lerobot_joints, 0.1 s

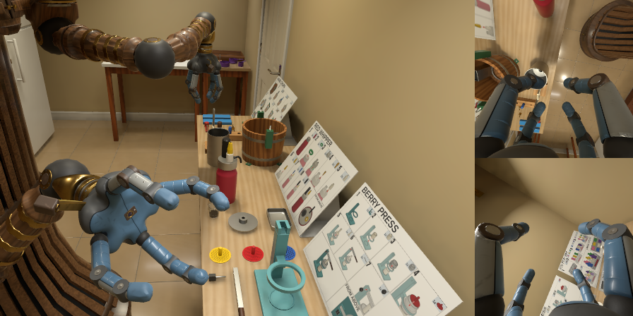R joints 92 24 -73 135 163 53 47, 658 -582 469, 83 -54 9, 22 17 -96, 135, tips 0 -77 179, 77 0 179, 0 77 179, -77 0 179. L joints -36 89 83 119 -93 -97 -19, 556 415 336, 0 0 -100, -43 -90 0, 60, tips 0 40 179, 40 0 179, 0 -40 179, -40 0 179. Torso joints 395. Base. Camera 725 -922 783, -1 88 -47, 100 4 6
{"right_j1.pos": 92.5, "right_j2.pos": 23.7, "right_j3.pos": -72.9, "right_j4.pos": 135.2, "right_j5.pos": 163.5, "right_j6.pos": 53.5, "right_j7.pos": 47.4, "right_grip.pos": 69, "right_thumb_x.pos": 0.0, "right_thumb_y.pos": -77.4, "right_thumb_z.pos": 179.3, "right_index_x.pos": 76.9, "right_index_y.pos": 0.0, "right_index_z.pos": 178.9, "right_middle_x.pos": 0.0, "right_middle_y.pos": 77.0, "right_middle_z.pos": 178.9, "right_ring_x.pos": -77.0, "right_ring_y.pos": 0.0, "right_ring_z.pos": 178.9, "left_j1.pos": -35.6, "left_j2.pos": 89.2, "left_j3.pos": 83.0, "left_j4.pos": 119.5, "left_j5.pos": -92.7, "left_j6.pos": -96.6, "left_j7.pos": -19.3, "left_grip.pos": 31, "left_thumb_x.pos": 0.0, "left_thumb_y.pos": 40.1, "left_thumb_z.pos": 178.7, "left_index_x.pos": 39.6, "left_index_y.pos": 0.0, "left_index_z.pos": 179.1, "left_middle_x.pos": 0.0, "left_middle_y.pos": -39.6, "left_middle_z.pos": 179.1, "left_ring_x.pos": -39.6, "left_ring_y.pos": 0.0, "left_ring_z.pos": 179.1, "t1.pos": 394.6, "forward.pos": 0.0, "left.pos": 0.0, "turn_left.pos": 0.0}

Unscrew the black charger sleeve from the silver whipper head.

{"right_j1.pos": 98.1, "right_j2.pos": 24.8, "right_j3.pos": -79.7, "right_j4.pos": 136.0, "right_j5.pos": 164.3, "right_j6.pos": 50.5, "right_j7.pos": 47.8, "right_grip.pos": 69, "right_thumb_x.pos": 0.0, "right_thumb_y.pos": -78.0, "right_thumb_z.pos": 179.2, "right_index_x.pos": 77.5, "right_index_y.pos": 0.0, "right_index_z.pos": 178.2, "right_middle_x.pos": 0.0, "right_middle_y.pos": 77.5, "right_middle_z.pos": 178.2, "right_ring_x.pos": -77.5, "right_ring_y.pos": 0.0, "right_ring_z.pos": 178.2, "left_j1.pos": -36.2, "left_j2.pos": 89.1, "left_j3.pos": 83.0, "left_j4.pos": 119.2, "left_j5.pos": -92.7, "left_j6.pos": -96.5, "left_j7.pos": -20.5, "left_grip.pos": 31, "left_thumb_x.pos": 0.0, "left_thumb_y.pos": 40.0, "left_thumb_z.pos": 178.8, "left_index_x.pos": 39.7, "left_index_y.pos": 0.0, "left_index_z.pos": 179.3, "left_middle_x.pos": 0.0, "left_middle_y.pos": -39.6, "left_middle_z.pos": 179.3, "left_ring_x.pos": -39.7, "left_ring_y.pos": 0.0, "left_ring_z.pos": 179.3, "t1.pos": 394.7, "forward.pos": -0.1, "left.pos": -0.1, "turn_left.pos": 0.0}
